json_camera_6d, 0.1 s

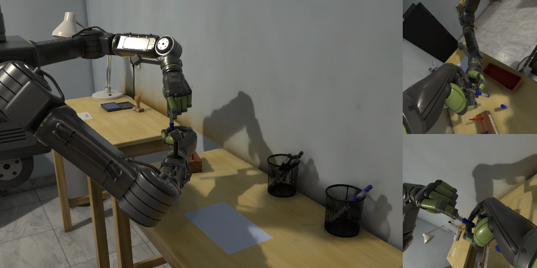R -88 -17 1270, -53 -46 71, 84 -20 50, 2, tips 18 33 108, 19 55 108, 6 45 63, -10 43 56, -22 42 51. L -84 -42 1248, 2 96 27, -23 -26 94, 12, tips 17 -28 106, 18 -66 108, 7 -43 74, -10 -40 65, -21 -39 59. Base. Camera 564, -2 -94 -33
{"right": {"position": [-0.088, -0.017, 1.270], "rotation": [0.090, -0.866, -0.492, 0.841, -0.198, 0.503], "gripper": 0.002, "thumb": [0.018, 0.033, 0.108], "index": [0.019, 0.055, 0.108], "middle": [0.006, 0.045, 0.063], "ring": [-0.010, 0.043, 0.056], "little": [-0.022, 0.042, 0.051]}, "left": {"position": [-0.084, -0.042, 1.248], "rotation": [-0.972, 0.085, -0.217, -0.232, -0.260, 0.938], "gripper": 0.012, "thumb": [0.017, -0.028, 0.106], "index": [0.018, -0.066, 0.108], "middle": [0.007, -0.043, 0.074], "ring": [-0.010, -0.040, 0.065], "little": [-0.021, -0.039, 0.059]}, "base": [0.000, 0.000, 0.000]}

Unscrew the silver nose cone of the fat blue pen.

{"right": {"position": [-0.089, -0.018, 1.268], "rotation": [0.136, -0.875, -0.464, 0.705, -0.244, 0.666], "gripper": 0.000, "thumb": [0.019, 0.041, 0.105], "index": [0.020, 0.046, 0.102], "middle": [0.006, 0.045, 0.063], "ring": [-0.010, 0.043, 0.056], "little": [-0.021, 0.042, 0.051]}, "left": {"position": [-0.085, -0.041, 1.247], "rotation": [-0.978, -0.054, 0.202, 0.209, -0.269, 0.940], "gripper": 0.012, "thumb": [0.017, -0.028, 0.107], "index": [0.017, -0.067, 0.108], "middle": [0.006, -0.043, 0.074], "ring": [-0.010, -0.040, 0.065], "little": [-0.021, -0.039, 0.059]}, "base": [0.000, 0.000, 0.000]}
